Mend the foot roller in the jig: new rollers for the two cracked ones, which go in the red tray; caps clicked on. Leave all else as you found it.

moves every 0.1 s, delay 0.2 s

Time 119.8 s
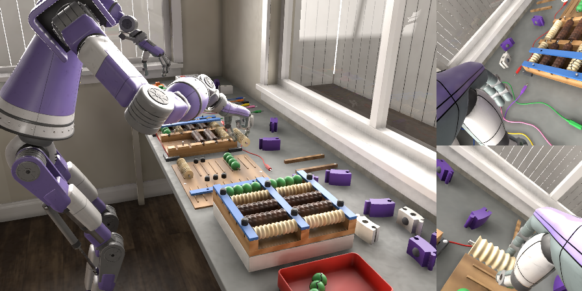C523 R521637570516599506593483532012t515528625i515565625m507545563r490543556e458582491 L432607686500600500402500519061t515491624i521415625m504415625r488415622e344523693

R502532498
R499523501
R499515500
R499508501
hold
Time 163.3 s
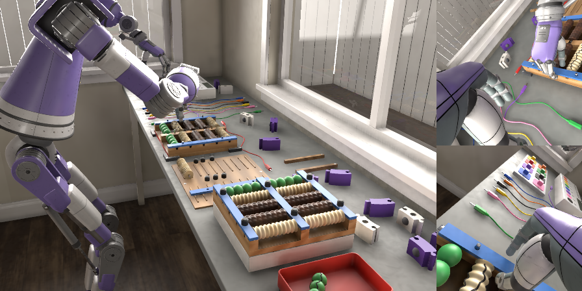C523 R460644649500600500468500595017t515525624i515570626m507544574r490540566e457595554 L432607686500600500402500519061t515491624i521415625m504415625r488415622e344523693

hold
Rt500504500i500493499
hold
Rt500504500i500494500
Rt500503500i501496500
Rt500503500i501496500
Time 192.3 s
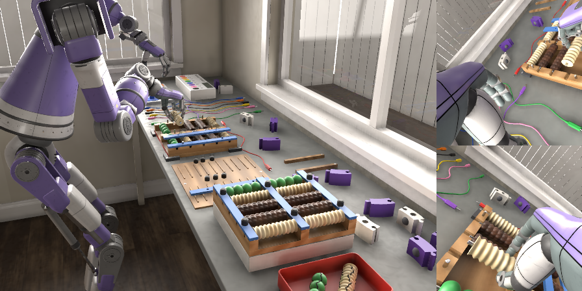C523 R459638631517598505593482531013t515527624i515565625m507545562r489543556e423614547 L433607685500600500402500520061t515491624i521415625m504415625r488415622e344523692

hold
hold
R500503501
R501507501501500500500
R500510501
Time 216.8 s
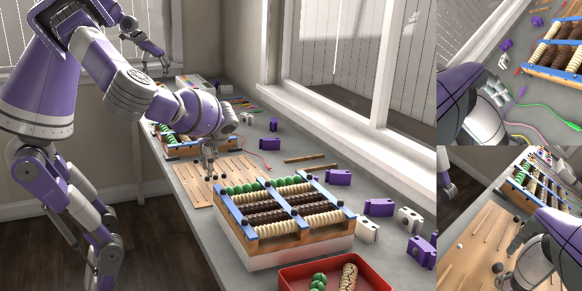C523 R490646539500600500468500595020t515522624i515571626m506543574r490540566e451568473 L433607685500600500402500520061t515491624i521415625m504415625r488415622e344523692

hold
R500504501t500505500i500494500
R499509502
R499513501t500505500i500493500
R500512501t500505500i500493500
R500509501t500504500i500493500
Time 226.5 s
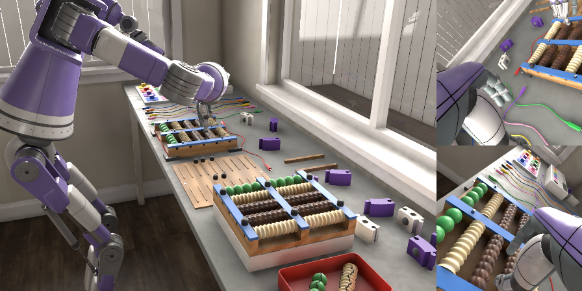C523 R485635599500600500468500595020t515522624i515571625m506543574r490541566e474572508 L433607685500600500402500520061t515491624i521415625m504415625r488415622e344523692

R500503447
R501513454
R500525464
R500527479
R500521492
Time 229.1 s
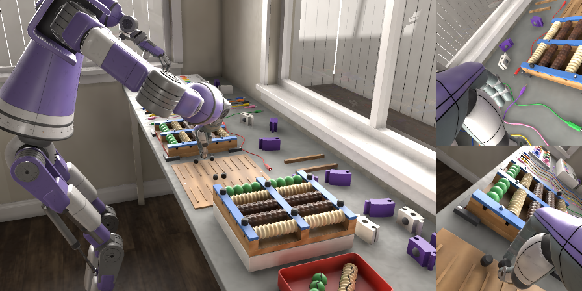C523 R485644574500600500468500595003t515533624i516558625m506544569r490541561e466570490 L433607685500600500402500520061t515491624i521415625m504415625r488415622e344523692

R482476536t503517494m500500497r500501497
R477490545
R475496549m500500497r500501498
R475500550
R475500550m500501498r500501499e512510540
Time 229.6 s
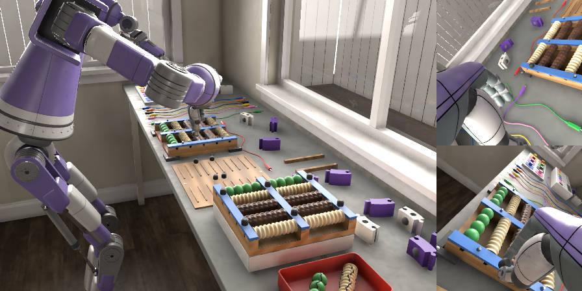C523 R476633591500600500468500595002t515533624i516558625m506544566r490542557e471570499 L433607685500600500402500520061t515491624i521415625m504415625r488415622e344523692

R475500549
R475500549
R474501550
R475500548
R475500549
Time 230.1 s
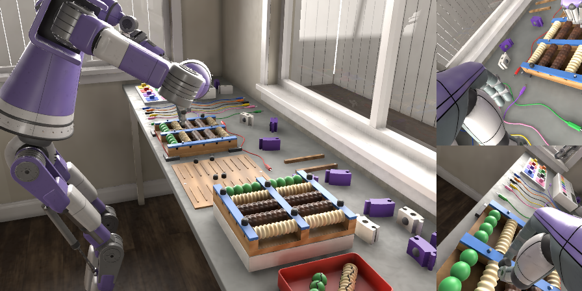C523 R463633616500600499468501595003t515533624i516558625m506545564r490543556e475576521 L432607685500600500402500520061t515491624i521415625m504415625r488415622e344523692

R475500550e497507550
R475501548e494505549
R477502545
R484507532
R491513518
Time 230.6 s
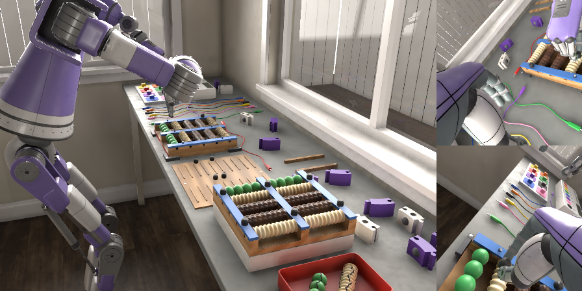C523 R450633640500600499468501595003t515533624i516558625m506545564r490543556e472579546 L433607685500600500402500520061t515491624i521415625m504415625r488415622e344523692

R497513506
R500510501
R500505499
hold
hold
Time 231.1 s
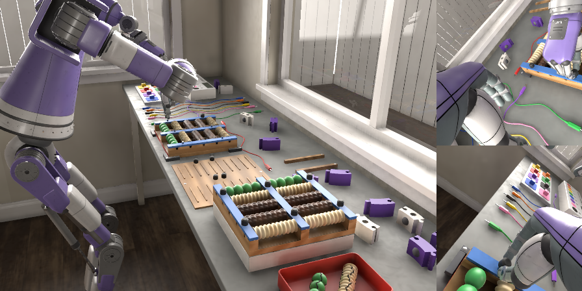C523 R448638645500600500468500595003t515533624i516558625m506545564r490543556e469582550 L433607685500600500402500520061t515491624i521415625m504415625r488415622e344523692

hold
R501501500
R502502500
R501503500
R500503500
R500503500
R500503500
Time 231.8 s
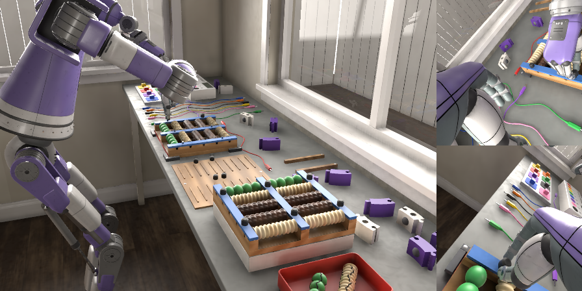C523 R448639645500600500468500595003t515533624i516558625m506545564r490543556e469582550 L433607685500600500402500520061t515491624i521415625m504415625r488415622e344523692

R500503500
R500504500
hold
hold
hold
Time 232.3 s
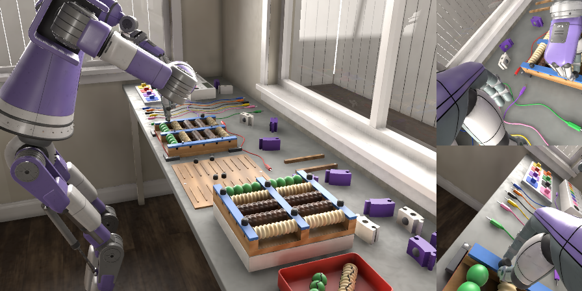C523 R448641645500600500468500595003t515534624i516558625m506545564r490543556e469583550 L433607685500600500402500520061t515491624i521415625m504415625r488415622e344523692

Rt501508498i501491497
R500500500500501500500t500501500i500499500
Rt500499500i500501500
Rt500499500i500502500
Rt500498500i500502500
Rt500498500i499503500
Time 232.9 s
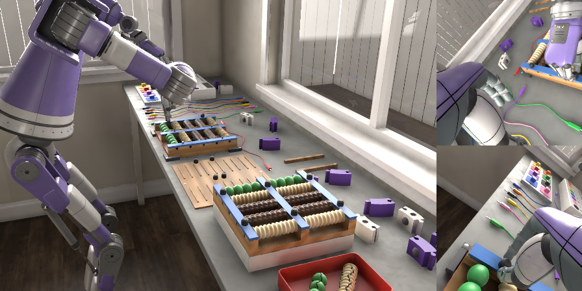C523 R448641645500600500469500595006t515532624i516559626m506545564r490543556e469583550 L432607685500600500402500520061t515491624i521415625m504415625r488415622e344523692

R500499500t500494500i499507500m500500502r500499503
R500497500t500495500m500501504r500499505
R501491500t500497500m500500505r500499505
R501487498500499500500r500499505
R504489490m500497505r500499505
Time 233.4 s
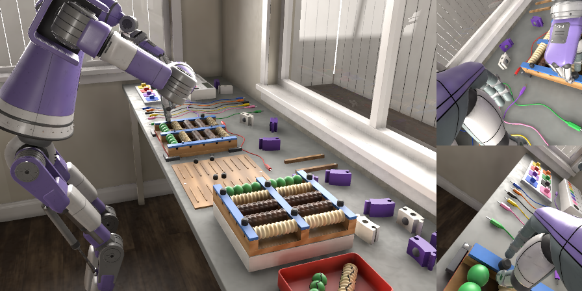C523 R448640645500600500469500595015t515526624i515567626m506545566r490542560e469583550 L432607685500600500402500520061t515491624i521415625m504415625r488415622e344523692

R505495482m500498504r500499504
R505503485m500499504
R502508494
R500512500m500501502
R500516499
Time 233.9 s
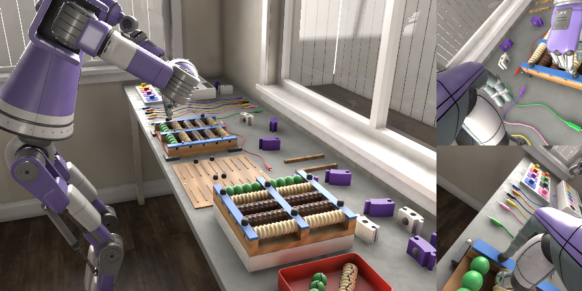C523 R450637640500600500468500595014t515526624i515567626m506543573r490540566e471582545 L433607685500600500402500520061t515491624i521415625m504415625r488415622e344523692

R501518497
R502518496
Ri500504501
R502516495i500505501
R502506495i500506502
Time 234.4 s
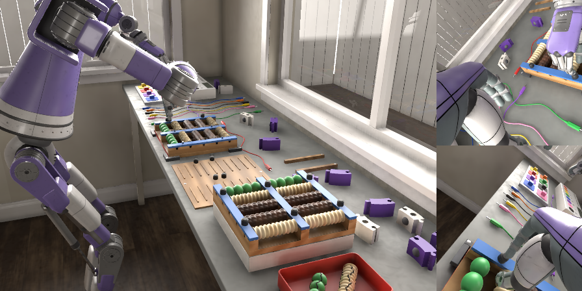C523 R450638641499600503468496595013t515526624i515564624m507543574r490540566e470583545 L432607685500600500402500520061t515491624i521415625m504415625r488415622e344523692

R501496495e505492502
R501495498i500504502
R500496500
Ri500498499
Ri500497499
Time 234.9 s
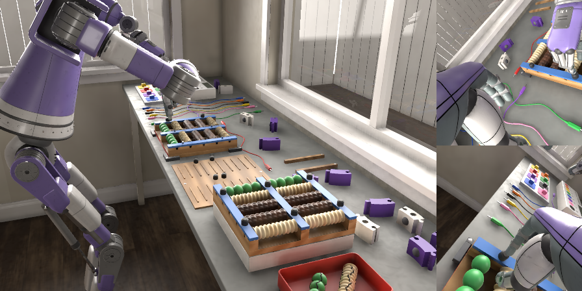C523 R450637640500600500468500595016t515526624i515571626m507544574r490540566e472581545 L433607685500600500402500520061t515491624i521415625m504415625r488415622e344523692

R501500499t500498500i500500499
R506498492t500496500i500503500
R512496482
R520497470
R524499461
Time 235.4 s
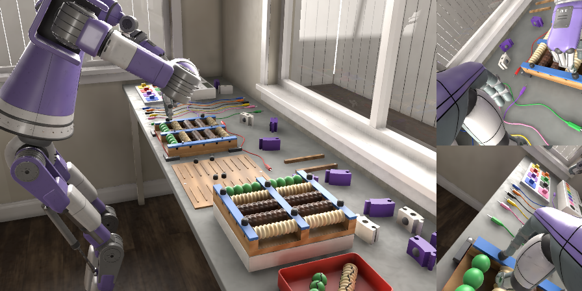C523 R452636637500600500468500595018t515523624i515570625m507544574r490540566e473580541 L432607685500600500402500520061t515491624i521415625m504415625r488415622e344523692

R528500456
R528500456
R529500455
R528500456
R529500455e498486462
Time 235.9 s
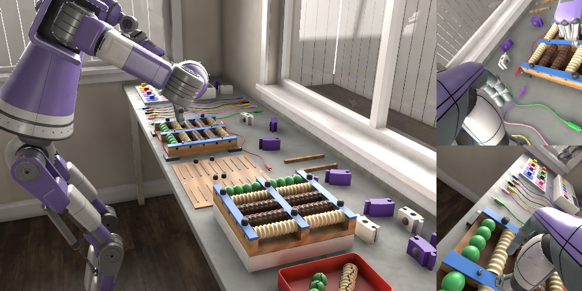C523 R465635617500600500468500595020t515522624i515571625m507544574r490540566e475576520 L433607685500600500402500520061t515491624i521415625m504415625r488415622e344523692

R529501455
R530501455
R529501455
R529500455
R528503457
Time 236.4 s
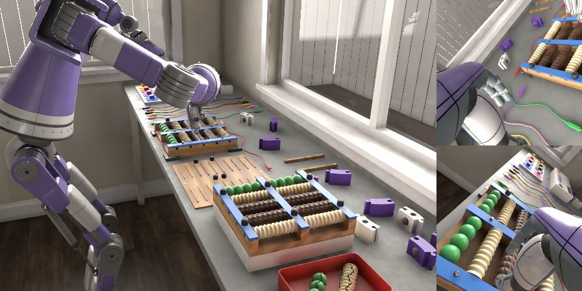C523 R480635594500600500468500595020t515522624i515571625m507544574r490540566e472570501 L433607685500600500402500520061t515491624i521415625m504415625r488415622e344523692

R525513462
R518524471
R510527482e497506499
R504521494
R501512500
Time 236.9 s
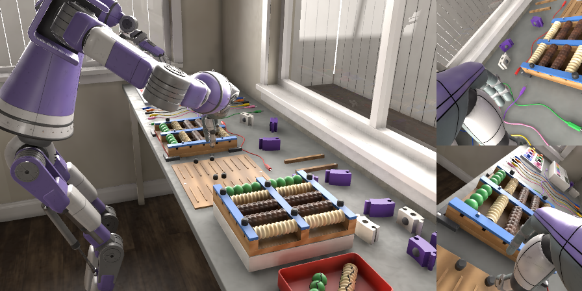C523 R493642576500600500468500595020t515522624i515571625m507544574r490540566e468571494 L433607685500600500402500520061t515491624i521415625m504415625r488415622e344523692

hold
hold
R500500500
R500501500t500504500i499497500
R501506502t500506500i499495500
R501511503i500495500
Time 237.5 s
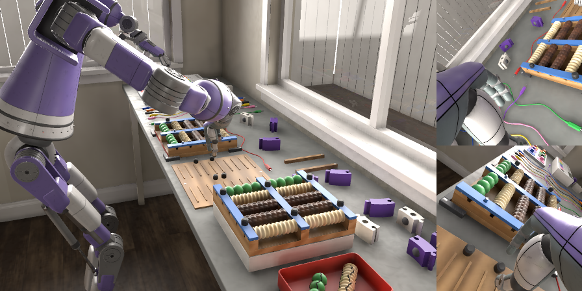C523 R493646575500600500468500595020t515522624i515571625m507544574r490540566e468572495 L432607685500600500402500520061t515491624i521415625m504415625r488415622e344523692

R500513503t500505500i500494500
R500511502t500504500i500494500
R500508501t500504500i500494500
R500505500t500504500i501494500
R500503500t500504500i501494500
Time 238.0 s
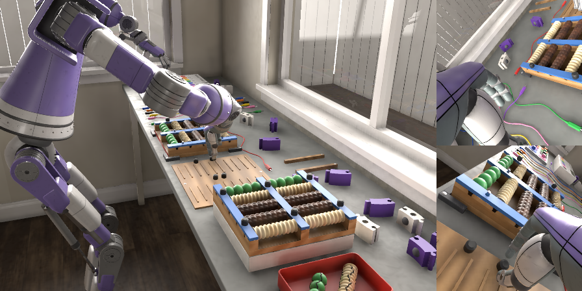C523 R493651576500600500468500595008t515530624i515563626m507544574r490540566e468574497 L433607685500600500402500520061t515491624i521415625m504415625r488415622e344523692

Rt500504500
Rt500505499i501494498
Rt501512496i502488495m500500497r500500497
Rt502517494i503483493
R500499500m500500497r500500497
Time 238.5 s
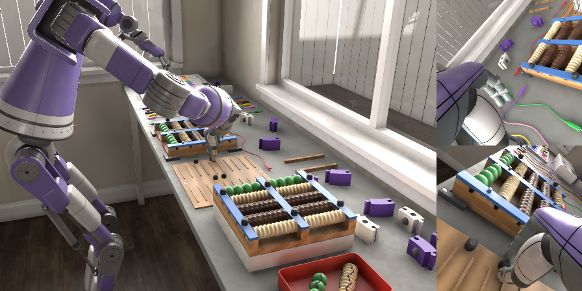C523 R493652576500600500468500595004t515532625i516559626m507544574r490540566e468575498 L432607685500600500402500520061t515491624i521415625m504415625r488415622e344523692

R500489500t501513496i502489496m500500497r500500497
R500476501t500508498i500493498m500500497r500500497
R500461503m500500497r500500497
R500455509t501508498m500500497r500500497e507479495
R500463526m500500497r500501497
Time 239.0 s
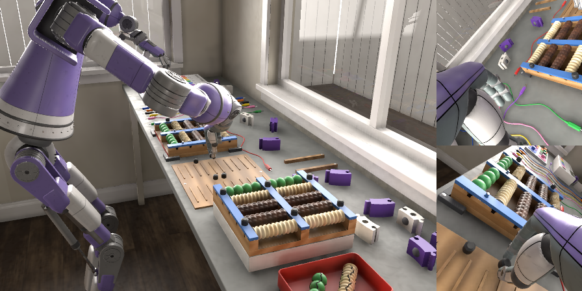C523 R493643577500600500468500595003t515533624i516559626m507544568r490540560e469571495 L433607685500600500402500520061t515491624i521415625m504415625r488415622e344523692

R499480544500499500500m500500497
R499493556m500500497r500501499
R500497558500500500500m500501498r500501499
R499500558t501509497i501491497e514505550
R499500559t501511497i502489497m500501499r500501499e511503553
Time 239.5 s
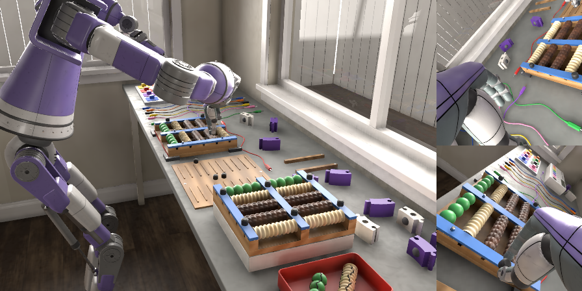C523 R493633595500600500467500594003t515533624i516559626m507544564r490541557e476570510 L433607685500600500402500520061t515491624i521415625m504415625r488415622e344523692

R499501558t501512496i502487496e507503554
R500501555t502514496i503486495e502503553
R500508540t502516495i503484494e498505540
R500513523t502517494i503483493
R499515509
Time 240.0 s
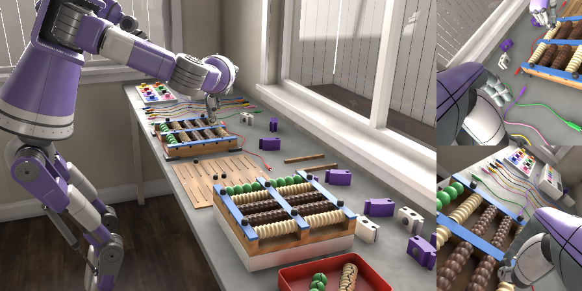C523 R492633624500600499467500595003t515533624i517558626m507545563r490543556e478571536 L433607685500600500402500520061t515491624i521415625m504415625r488415622e344523692

R500511502t502512496i501488496m500500499
Rt501508498i500493498
hold
R500500500m500500501
hold
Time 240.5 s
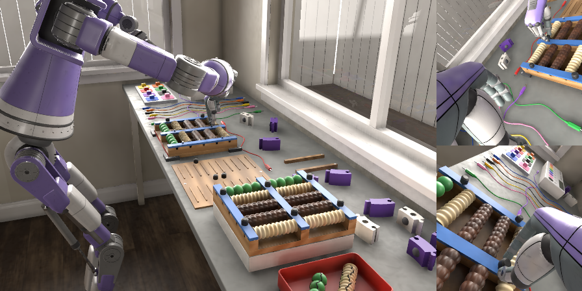C523 R492638628500600500468500595004t515533624i516558626m507545562r490543556e477574539 L433607685500600500402500520061t515491624i521415625m504415625r488415622e344523692

hold
R500501501
R501502502
R501503502
R500503501
hold
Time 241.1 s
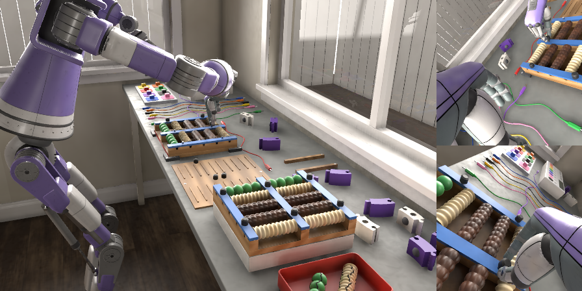C523 R492639628500600500468500595004t515533624i516559626m507545563r490543556e476574540 L432607685500600500402500520061t515491624i521415625m504415625r488415622e344523692

R500503499
R500505499
R500505500
R500503501
hold
